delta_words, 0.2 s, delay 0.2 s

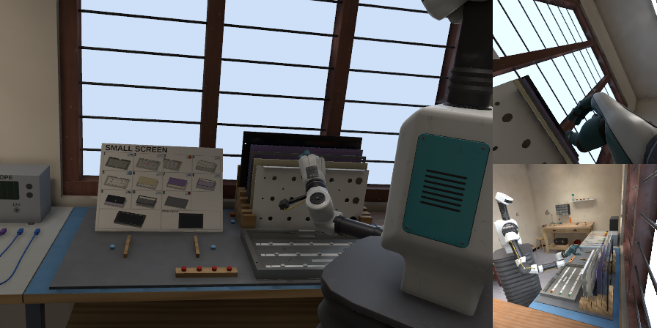R 226 336 1360, 14 15 98, -28 -94 18, 16, tips 15 31 125, 23 63 126, 6 63 125, -10 40 66, -22 39 60. Base. Camera 1433, 2 25 97, 100 -8 0

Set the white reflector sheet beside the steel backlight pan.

R right 14 down 9 away 15 tipaway 2 ccw 4 tipleft 5t500500500i500500500m500500500r500500500l500500500 B500500500
